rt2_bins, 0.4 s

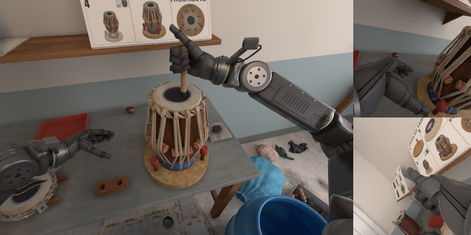R 448 -71 1166, -24 97 11, 97 22 14, 0, tips 56 79 67, 19 37 50, 5 34 45, -10 32 40, -25 39 52. L 452 112 919, -4 -81 -59, -100 0 6, 76, tips 13 5 104, 17 -83 106, 3 -83 105, -11 -84 102, -23 -84 88. Base. Head -14 43. Camera 132 -20 1289, 71 -18 -68, -24 -97 0

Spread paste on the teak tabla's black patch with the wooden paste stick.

0 150 127 129 128 128 128 255 128 128 128 128 128 128 128 128 128 128 128 128 128 128 128 128 128 128 128 128 128 15 128 128 128 128 128 128 128 128 128 128 128 128 128 128 128 128 128 128 128 128
